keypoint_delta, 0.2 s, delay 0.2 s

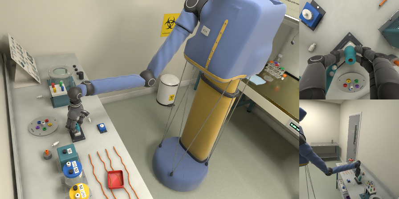R -312 1055 968, -2 100 -2, -37 -3 -93, 26, tips 0 -24 175, 15 23 177, -15 24 177. Base. Camera 1137, 8 62 78, 99 -14 0

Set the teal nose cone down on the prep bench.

R494499500476500485538501515t500518493i500486495m500485495 B500500500
